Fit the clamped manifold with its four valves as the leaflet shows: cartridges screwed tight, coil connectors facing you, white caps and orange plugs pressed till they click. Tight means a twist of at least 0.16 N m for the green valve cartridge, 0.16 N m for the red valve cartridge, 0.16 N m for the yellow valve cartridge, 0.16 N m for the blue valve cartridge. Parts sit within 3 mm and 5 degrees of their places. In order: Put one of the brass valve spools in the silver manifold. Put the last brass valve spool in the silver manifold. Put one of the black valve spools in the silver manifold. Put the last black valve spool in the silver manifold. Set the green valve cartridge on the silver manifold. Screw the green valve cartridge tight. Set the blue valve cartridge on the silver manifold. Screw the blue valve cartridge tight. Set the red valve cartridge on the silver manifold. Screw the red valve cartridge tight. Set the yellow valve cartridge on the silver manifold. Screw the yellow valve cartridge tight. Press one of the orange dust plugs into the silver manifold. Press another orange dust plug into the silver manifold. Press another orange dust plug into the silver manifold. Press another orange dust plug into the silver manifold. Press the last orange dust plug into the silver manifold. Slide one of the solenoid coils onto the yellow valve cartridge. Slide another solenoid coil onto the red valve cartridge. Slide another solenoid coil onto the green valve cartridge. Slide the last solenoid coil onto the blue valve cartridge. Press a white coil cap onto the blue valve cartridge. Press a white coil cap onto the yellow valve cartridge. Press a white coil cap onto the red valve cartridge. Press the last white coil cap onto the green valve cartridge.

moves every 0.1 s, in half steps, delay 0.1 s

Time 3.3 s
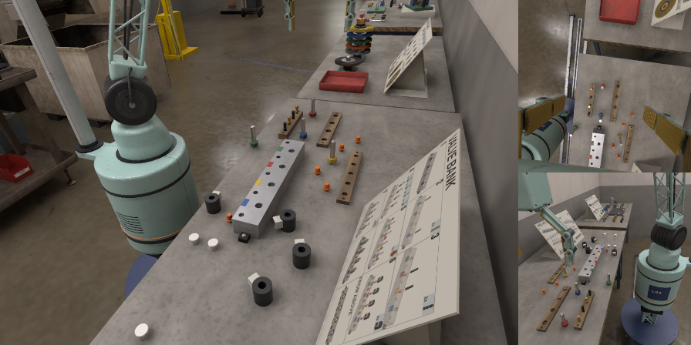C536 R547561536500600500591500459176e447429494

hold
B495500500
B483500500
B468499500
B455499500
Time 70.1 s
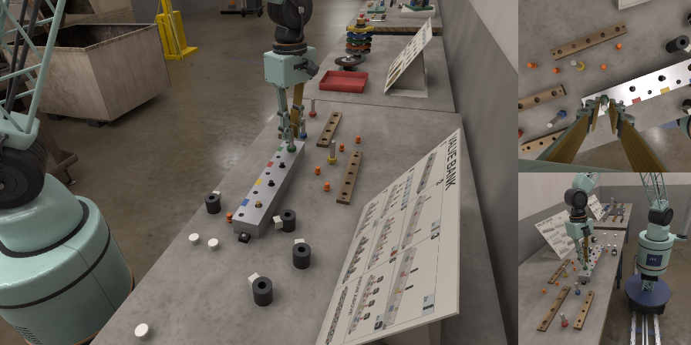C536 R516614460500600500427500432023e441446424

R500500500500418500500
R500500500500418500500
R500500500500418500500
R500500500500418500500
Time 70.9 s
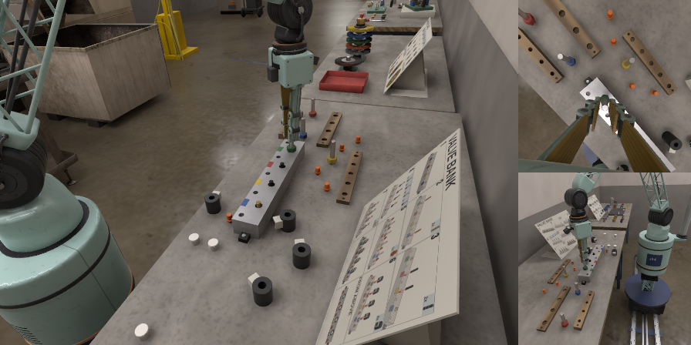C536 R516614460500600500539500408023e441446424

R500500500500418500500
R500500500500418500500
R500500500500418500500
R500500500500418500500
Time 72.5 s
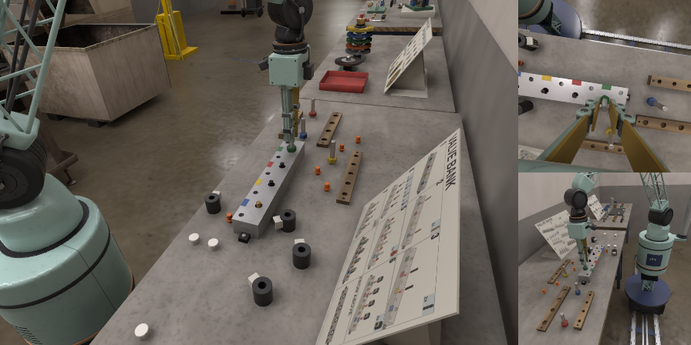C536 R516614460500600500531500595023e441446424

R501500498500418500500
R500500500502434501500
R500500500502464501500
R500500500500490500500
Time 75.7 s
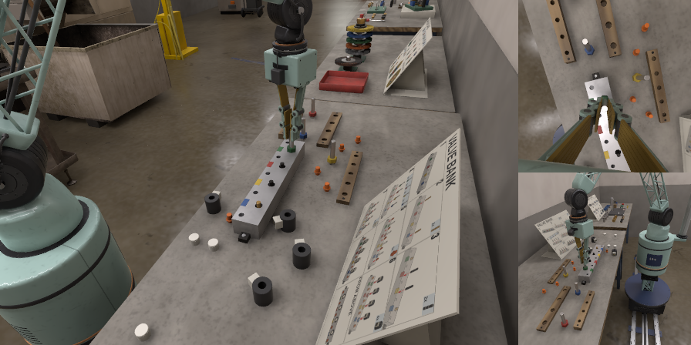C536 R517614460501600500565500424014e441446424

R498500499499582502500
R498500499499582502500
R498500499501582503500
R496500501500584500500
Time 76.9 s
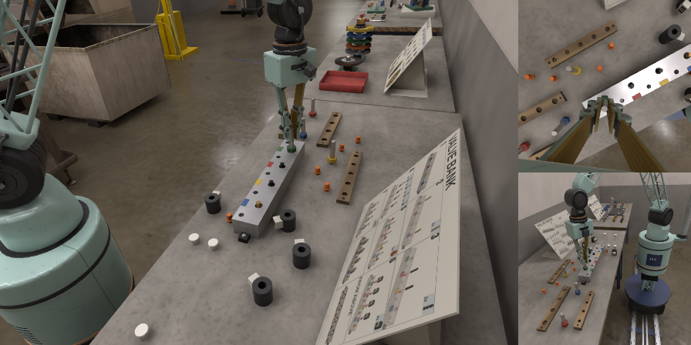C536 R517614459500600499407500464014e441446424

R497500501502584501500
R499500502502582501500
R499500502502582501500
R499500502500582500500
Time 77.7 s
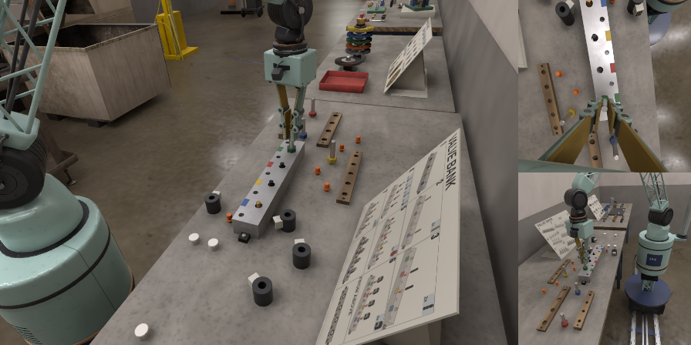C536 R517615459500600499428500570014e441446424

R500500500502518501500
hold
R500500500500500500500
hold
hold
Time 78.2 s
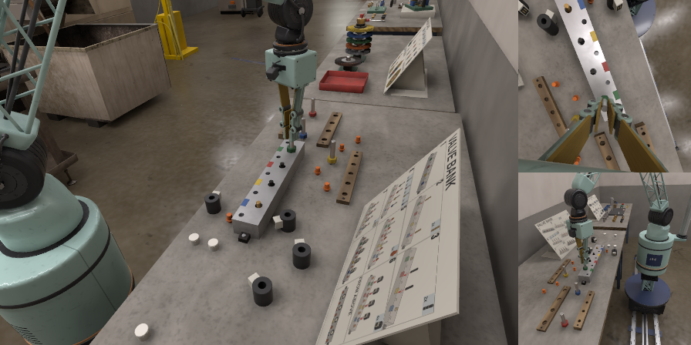C536 R517615459500600500439500579014e441446424

R499500502500500500526
hold
hold
R500500500
hold
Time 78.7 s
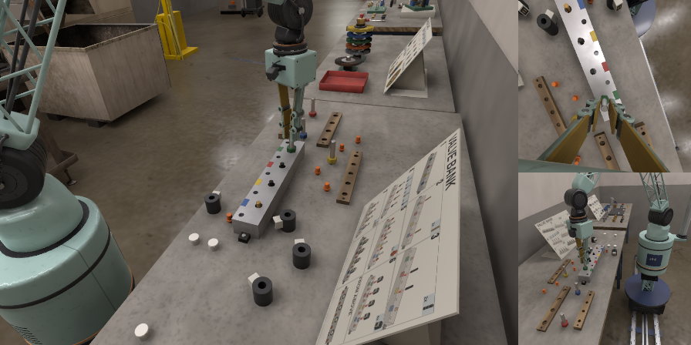C536 R516615460500600500439500579027e441446424

hold
R500500500500494500500
R500506500500466500500
R500510500500436500500
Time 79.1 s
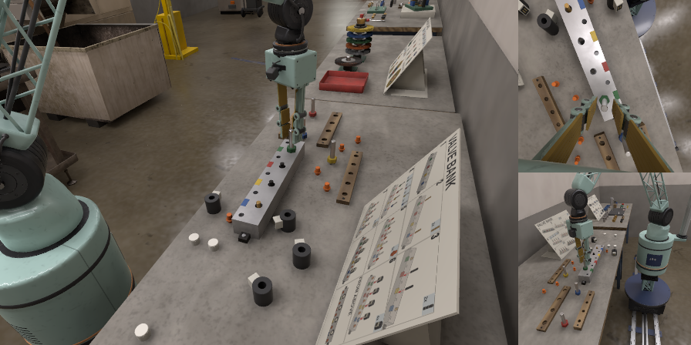C536 R517615460500600500438500578040e441446424

R500514500500420500500
R500512500500416500500
R500512500500416500500
R500512500500416500500
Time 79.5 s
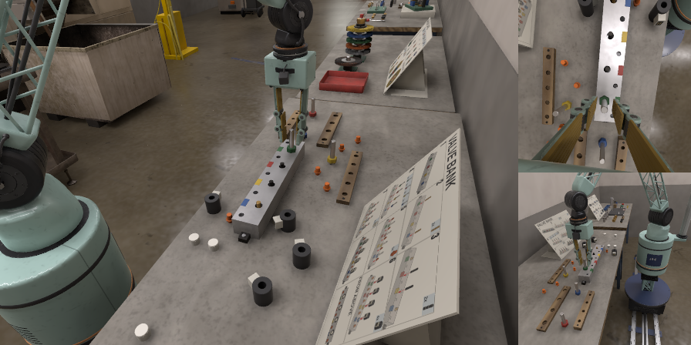C536 R517617460500600500407500537040e443447425

R500512500500416500500
R500512500500416500500
R500512500500418500500
R498512499500418500500
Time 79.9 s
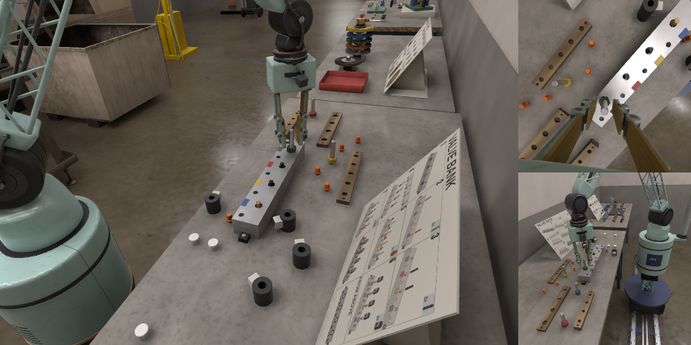C536 R517620460500600500403500476040e444448426

R498512499500418500500
R500512500500416500500
R502514501502416501500
R500514500502418501500
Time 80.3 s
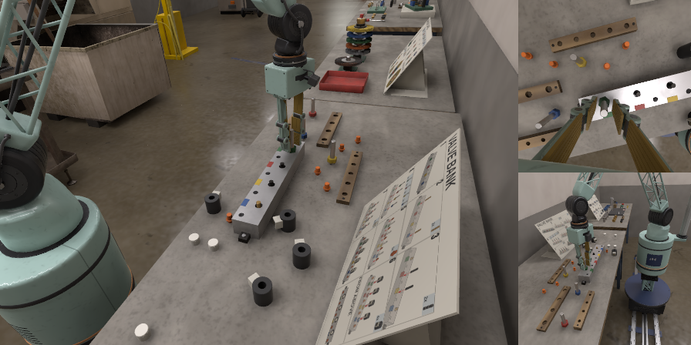C536 R516622460500600500435500424040e445449426

R500512500500418500500
R500508500501416498500
R500504500500416500500
R500500500500432500500
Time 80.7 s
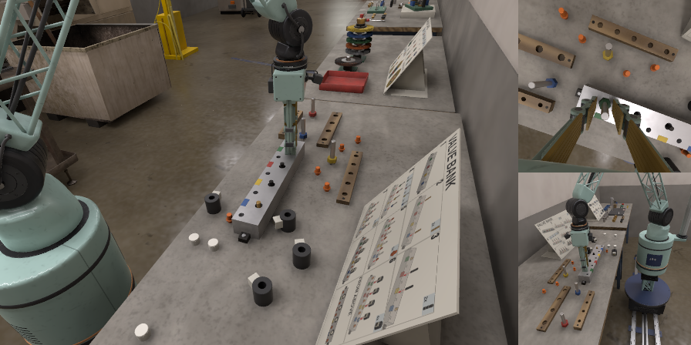C536 R516625460500600500490500401040e447451427

R502500501500464500500
R500500500
hold
hold
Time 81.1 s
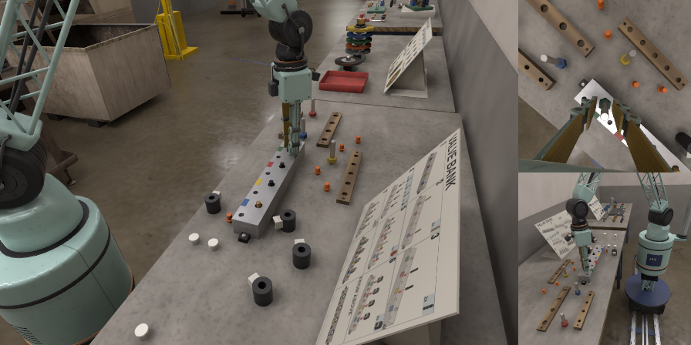C536 R517625460500600500521500402040e447451427

R500498500500502500460
hold
R500500500
hold
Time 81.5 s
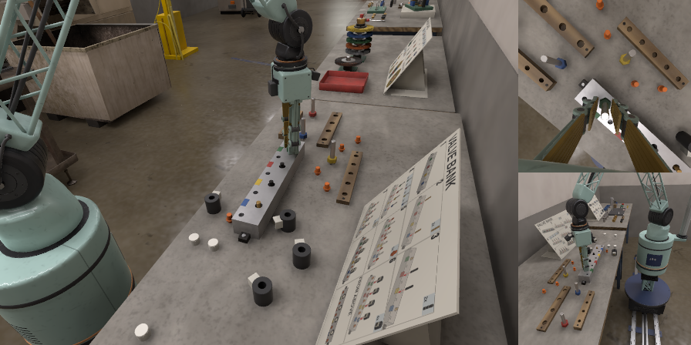C536 R516624460500600500520500402028e447451427

hold
hold
R500502500500512500500
R500502500500540500500
R500502500500562500500
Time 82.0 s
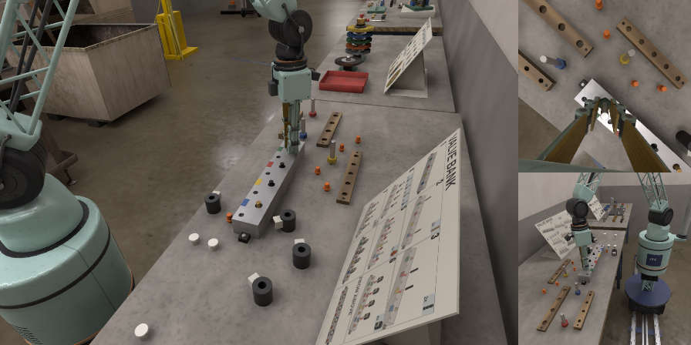C536 R516625459500600500517500402026e447451427

R500500500500570500500
R500500500500570500500
R500500500500570500500
R500500500500570500500
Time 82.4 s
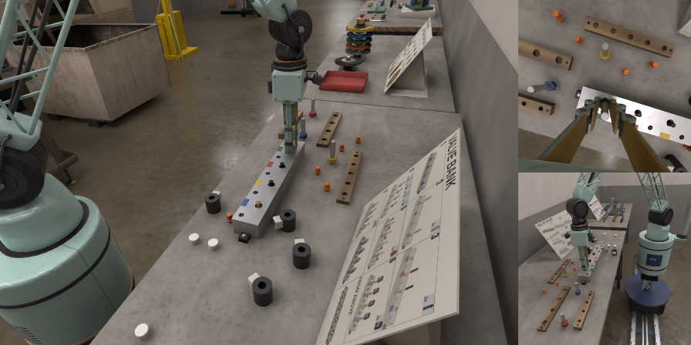C536 R516625460500600500470500405026e447451427

R500500500500570500500
R500500500500562500500
R500500500500546500500
R500500500500534500500
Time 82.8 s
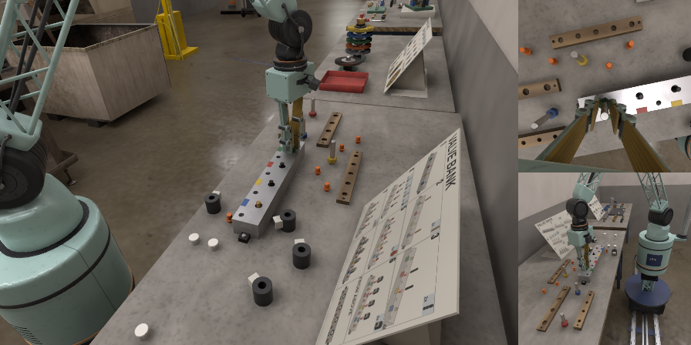C536 R516625460500600500426500433026e447451427

R501500498500530500500
R501500498500530500500
R499500497500530500500
R498500499500526500500
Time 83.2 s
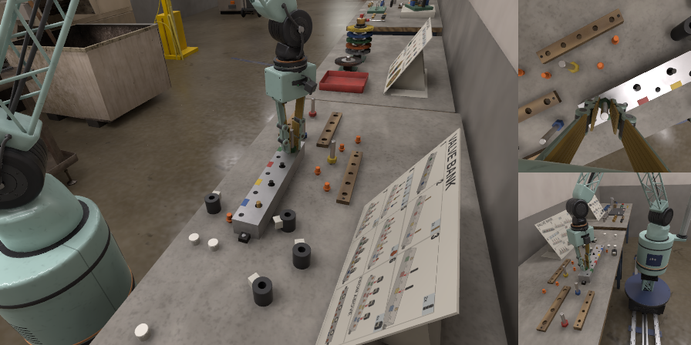C536 R517625460500600500413500451026e447451427

R498500499500518500500
R500500500500500500500
hold
hold
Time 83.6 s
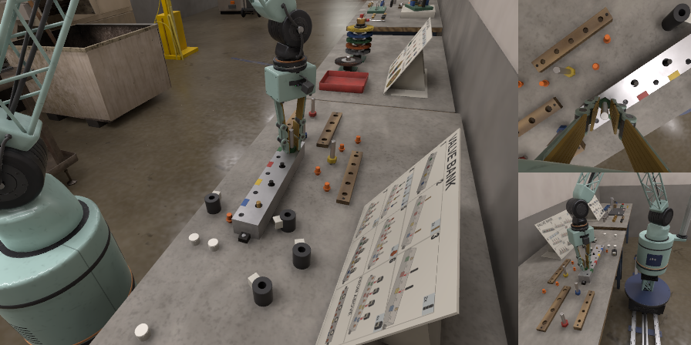C536 R517625460500600500410500457027e447450427

hold
hold
R500500500500500500511
hold
hold
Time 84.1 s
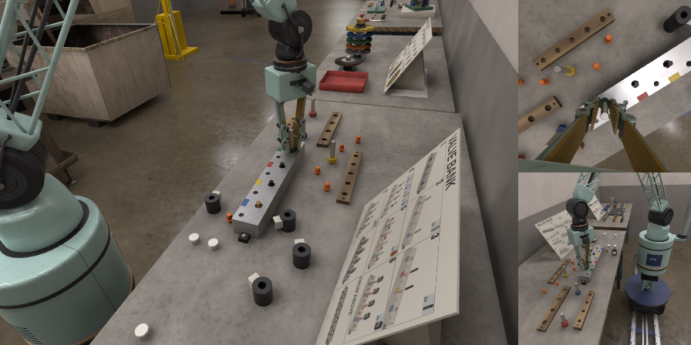C536 R517625460500600500410500456028e447451427

hold
hold
R500484500
R500458500
R498422499
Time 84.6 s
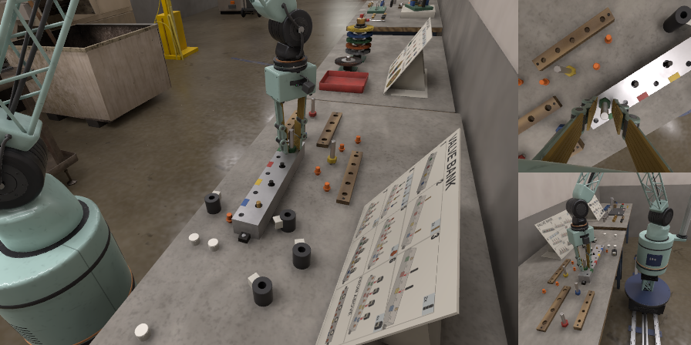C536 R517624460500600500410500456038e446450426

R500394500
R506400521499480502500
R519434554499450502500
R528476578497428501500
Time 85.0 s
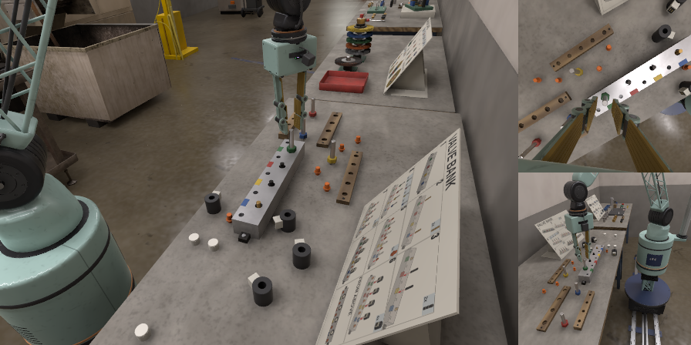C536 R517603462501600501415501448038e436443423

R531492583497418501500
R529500582500418500500
R529504582502418501500
R529504582503418499500
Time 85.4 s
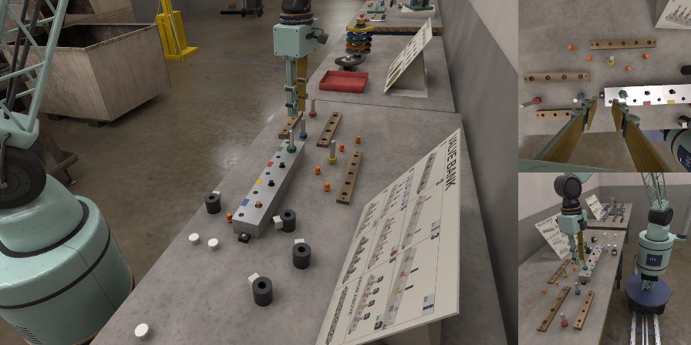C536 R523601477500600499451499413038e440447431

R530508585503418499500
R526524573503430499500
R519546552503450499500
R512558529503472499500
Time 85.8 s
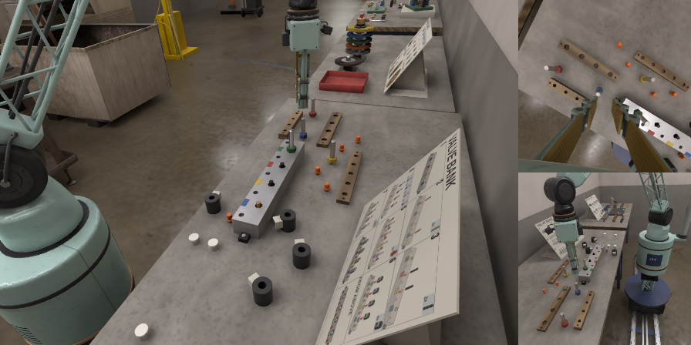C536 R529603494499600499506499400038e446455441

R505554512503488499500
R499536502
hold
hold
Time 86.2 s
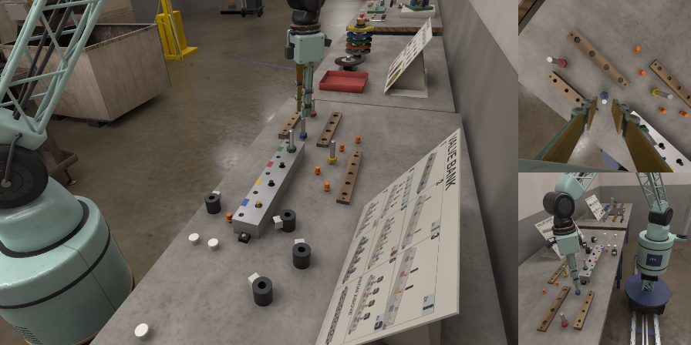C536 R531613497499600499519499402038e451461445

hold
hold
hold
R498502499
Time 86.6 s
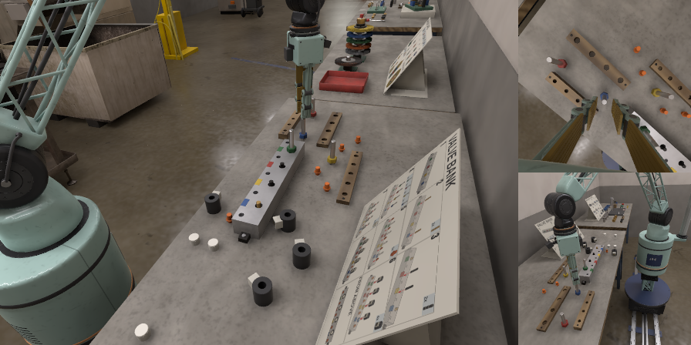C536 R531613497500600500519500402038e450460445

hold
hold
R500504500
R500528500
R502552501
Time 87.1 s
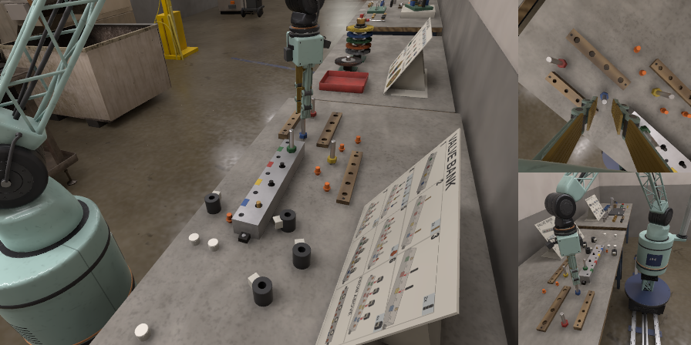C536 R530614497500600500519500402038e450460445

R502558501
R502544501
R500522500
R500508500
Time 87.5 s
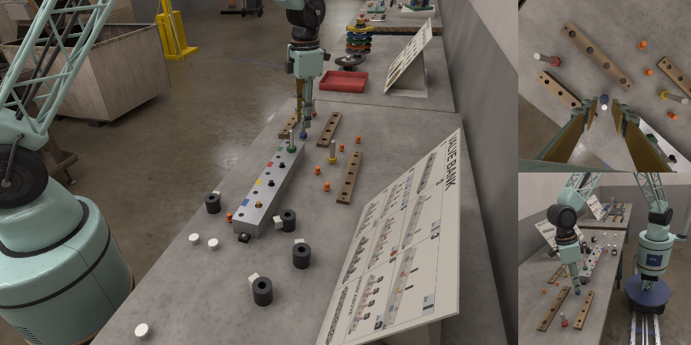C536 R531624497499600499519500402038e454465448

hold
hold
R500500500500500500462
hold
hold
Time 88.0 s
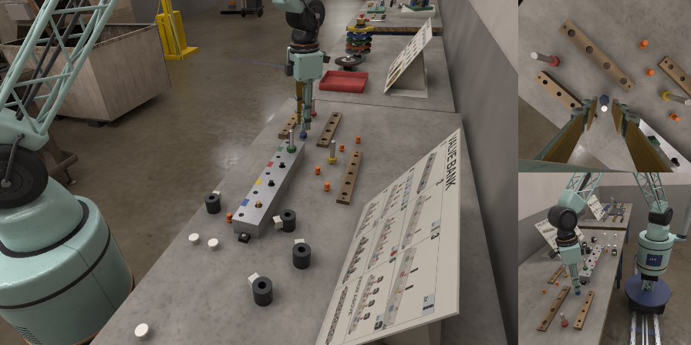C536 R531625497500600500519500402038e455465448

hold
hold
hold
R500496500
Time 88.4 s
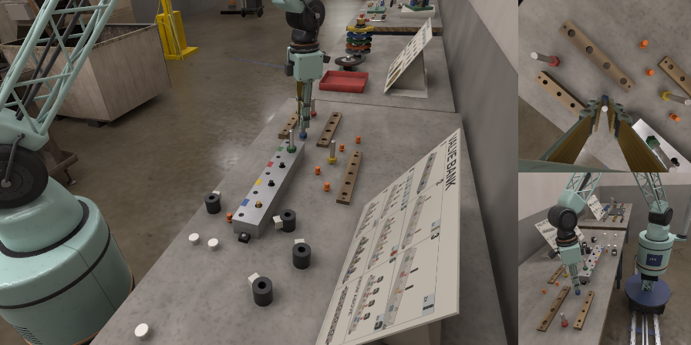C536 R531625497500600500519500402014e455465448

R500474500
R499446497500496500500
R495412488500474500500
R489394474500450500500
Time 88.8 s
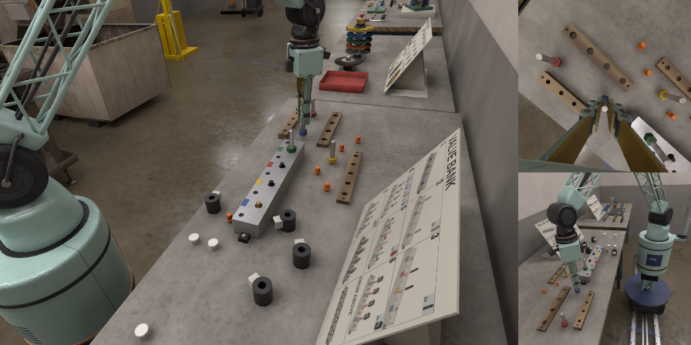C536 R531620497500600500520500402014e452462446

R481396448500434500500
R471410424499428502500
R464434407499428504500
R461450404497428503500
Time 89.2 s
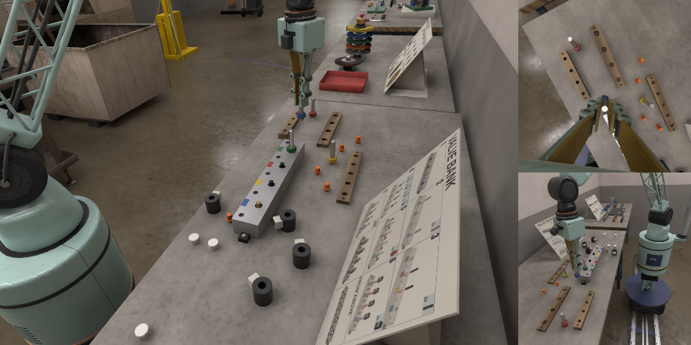C536 R527599487502600501560500420014e441450435

R462466400496428501500
R460476400495428503500
R461484398495428503500
R461488398495428503500
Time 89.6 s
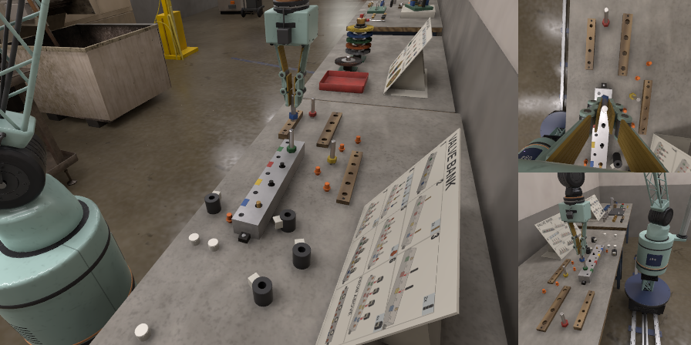C536 R518591467501600502592499461014e430440422

R461492398495428503500
R460496400496428501500
R461500402496430501500
R461500402495432503500
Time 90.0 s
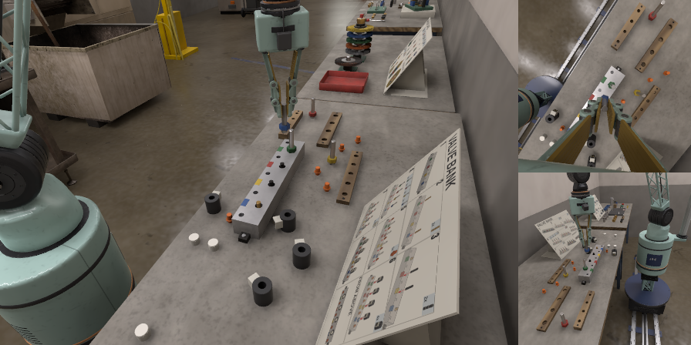C536 R509589444501600502598498519014e419432408

R463502403495432503500
R461506402495432503500
R459510402496432501500
R461516402496432501500
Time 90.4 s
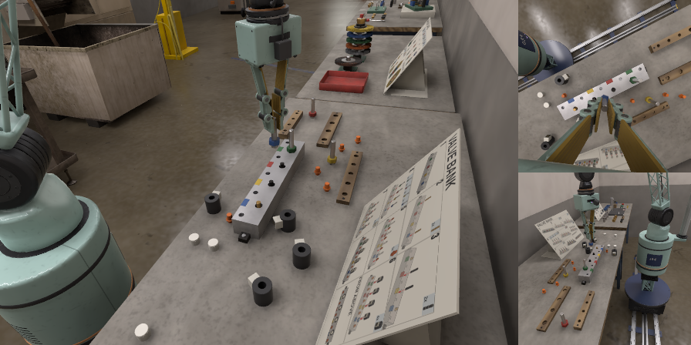C536 R502589427501600502581498558014e414429401

R461524402496434501500
R463534405496436501500
R467550417496440501500
R475566433494446500500
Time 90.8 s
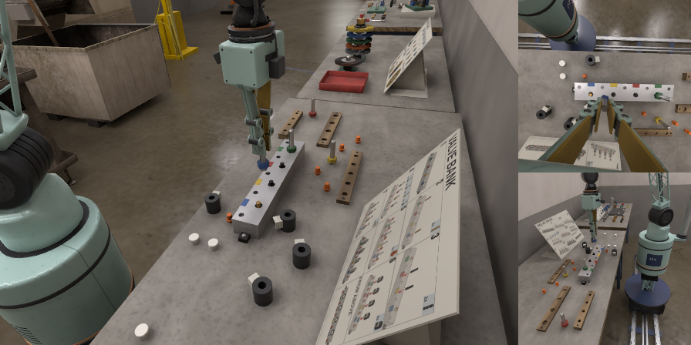C536 R493594407501600502545498589014e409427393

R485564460494460500500
R493548483496474501500
R497528497496488501500
hold
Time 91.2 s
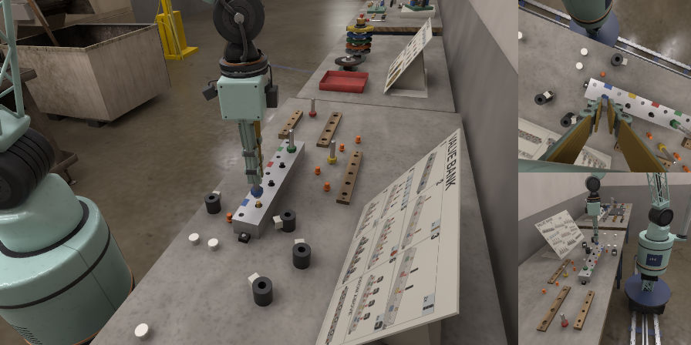C536 R490606398500600501516499599014e416429391

hold
hold
R503506499
R503510499
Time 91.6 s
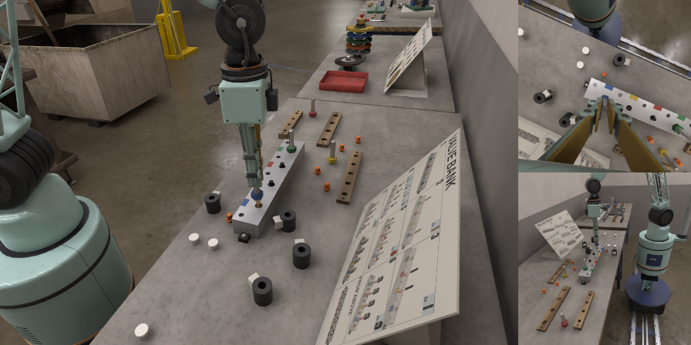C536 R490607398500600500514500599014e417430391

R503516499
R500518500
R500520500
R500518500
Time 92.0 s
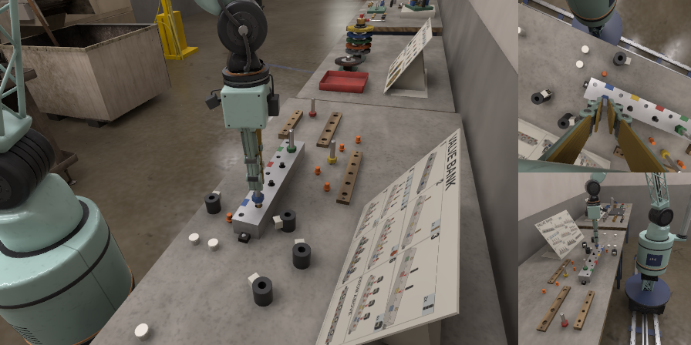C536 R490610397500600500514500599014e420431391

R500514500
R500510500500504500500
R500506500500532500500
R500502500500564500500
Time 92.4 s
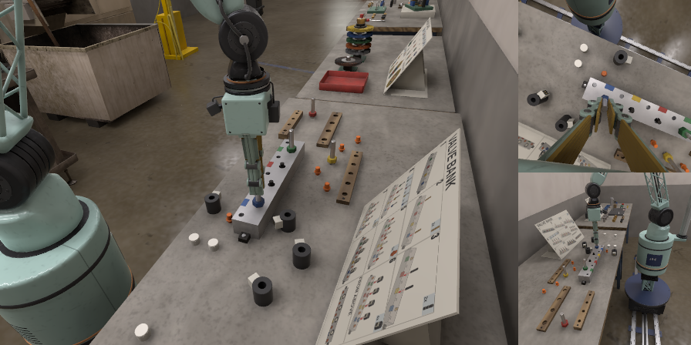C536 R490614398500600500515500599014e423432392

R500502500500582500500
R500502500500584500500
R501502498500582500500
R501502498500582500500
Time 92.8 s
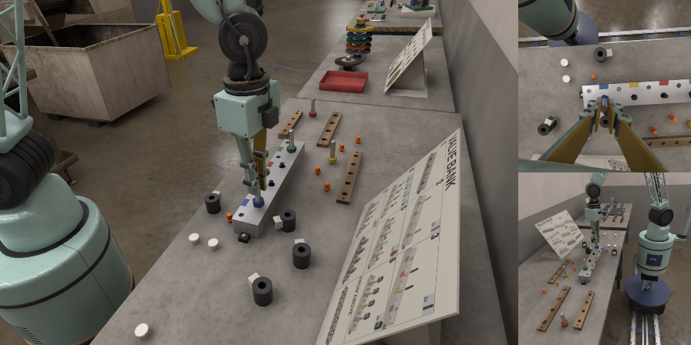C536 R490614398500600500563500578014e423432392

R501502498500582500500
R501502498500582500500
R501502498500582500500
R501502498500582500500
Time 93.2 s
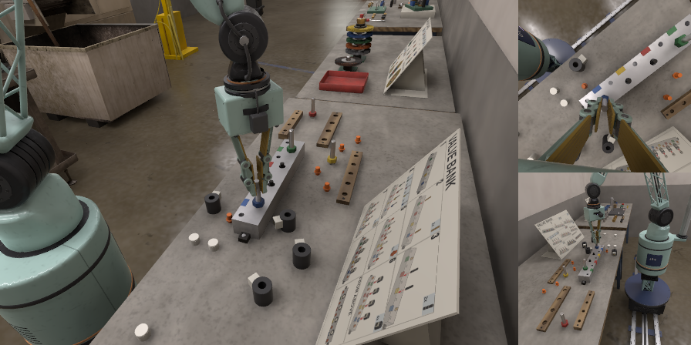C536 R490614398500600500596500528014e423432392

R501502498500582500500
R501502498500582500500
R501502498500582500500
R499502497500584500500
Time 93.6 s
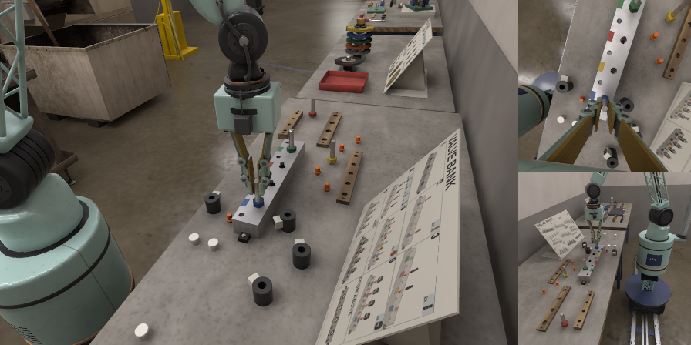C536 R490614397500600500595500469014e423432391

R499502497500584500500
R499502497500582500500
R499502497499582502500
R499502497499582502500
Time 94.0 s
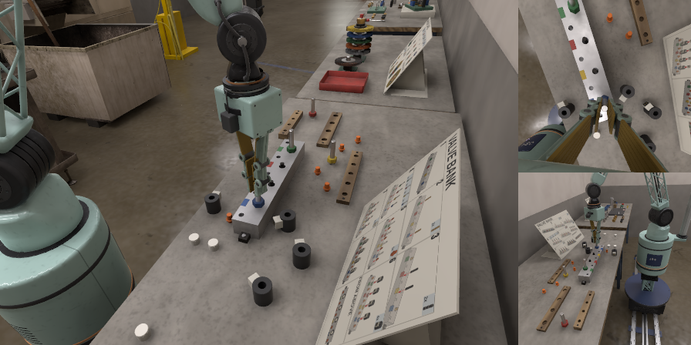C536 R490614397501600501560500420014e423432391

R499502497499582502500
R498502499500582500500
R498502499500582500500
R498502499500582500500
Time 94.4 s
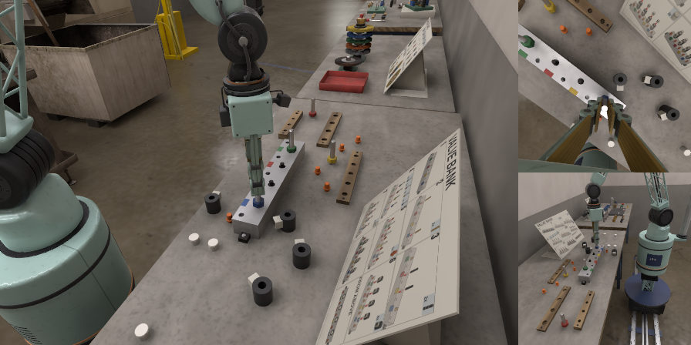C536 R490614397500600500504500400014e423432391

R498502499500582500500
R498502499502582501500
R498502499502582501500
R498502499501582503500
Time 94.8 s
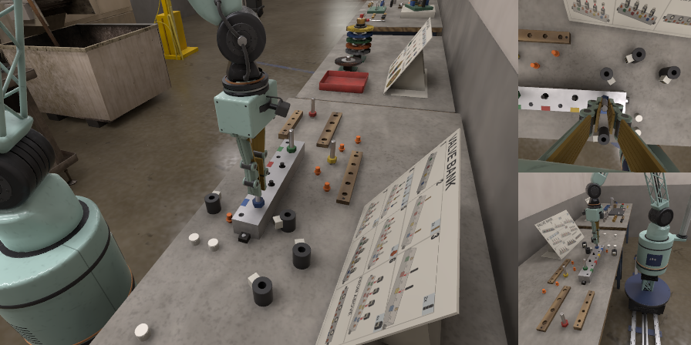C536 R490614397501600500440501420014e423432391

R498502499499582502500
R498502499500584500500
R498502499500582500500
R498502499502582501500
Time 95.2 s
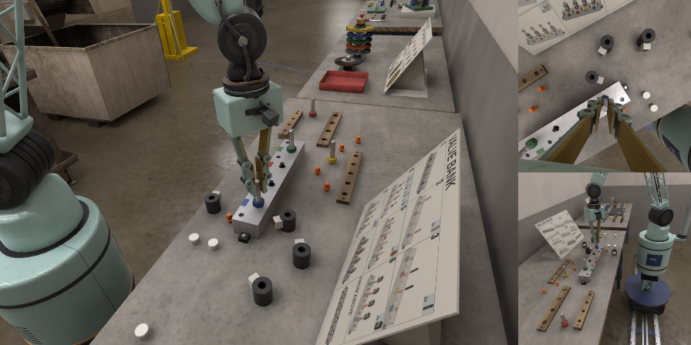C536 R490614397501600500408501461014e423432392

R498502499502582501500
R498502499500582500500
R499502502499582502500
R499502502499582502500
